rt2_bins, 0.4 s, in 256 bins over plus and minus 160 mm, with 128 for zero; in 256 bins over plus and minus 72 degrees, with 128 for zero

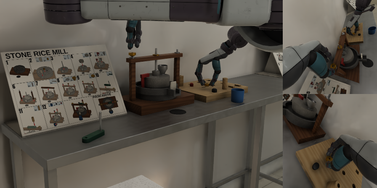R 707 -299 68, 4 2 -100, 87 48 5, 21, tips 21 35 153, 34 76 155, 9 77 154. L 735 124 275, 1 0 -100, -63 78 -1, 36, tips 21 -30 153, 33 -86 155, 9 -87 155. Base. Camera -373 957 419, 76 -60 -25, -62 -78 0

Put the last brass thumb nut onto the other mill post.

0 130 139 198 128 128 134 242 128 128 128 128 128 128 128 128 128 128 128 128 128 128 128 177 128 128 128 128 128 128 128 128 128 128 128 128
